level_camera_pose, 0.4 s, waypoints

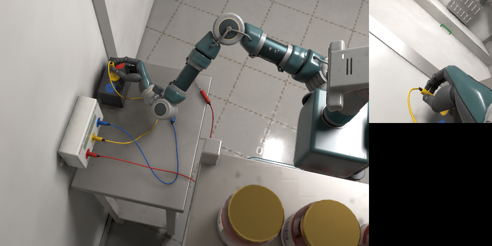R -195 1061 681, -98 -4 22, 22 -7 97, 6, tips 18 35 124, 23 57 125, 6 56 126, -10 43 56, -22 41 51. Base. Camera 1211, 3 91 41, 100 -3 0
R451765420402496522522493597006t500500500i500500500m500500500r500500500l500500500 B500500500

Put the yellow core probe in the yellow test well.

R451769420402497522522493597000t505549466i496476487m498476484
